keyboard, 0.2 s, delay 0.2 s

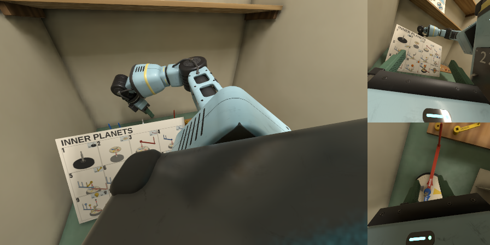R -190 388 607, 33 88 35, 73 -1 -68, 45. L -184 372 -52, 2 -29 96, 98 -18 -7, 110. Base. Head -80 37. Camera 553, 0 60 80, 100 0 0

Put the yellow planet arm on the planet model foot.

R> d17 w4 k1 q8
